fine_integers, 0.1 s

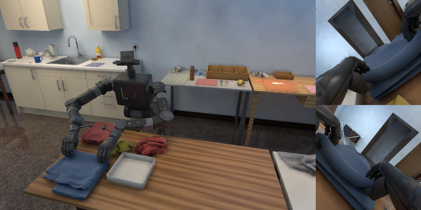R 713 -103 61, 42 14 -90, 85 29 44, 25, tips 14 26 125, 21 66 125, 4 66 125, -12 66 122, -28 68 109. L 703 94 60, 44 -4 -90, -89 9 -44, 25, tips 15 -26 125, 21 -66 126, 4 -66 125, -13 -66 122, -27 -67 110. Base. Camera 1499 708 843, -86 -29 -42, -32 95 -2
71328,-10335,6074,16416,22988,5362,2491,1411,2586,12451,2130,6566,12524,383,6587,12505,-1245,6556,12154,-2797,6756,10927,70299,9399,6004,-18772,20644,-4800,2499,1495,-2618,12504,2100,-6611,12557,378,-6624,12516,-1255,-6638,12164,-2737,-6661,10953,0,0,0

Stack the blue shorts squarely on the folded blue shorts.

71196,-10335,6206,16453,23056,5219,2892,1469,2322,12451,2132,6990,12528,382,6957,12504,-1243,7031,12154,-2748,7228,10929,70159,9343,6261,-18844,20726,-4673,3186,1508,-2035,12442,2100,-6941,12556,383,-6877,12503,-1254,-7006,12161,-2734,-7179,10953,6,-12,-1
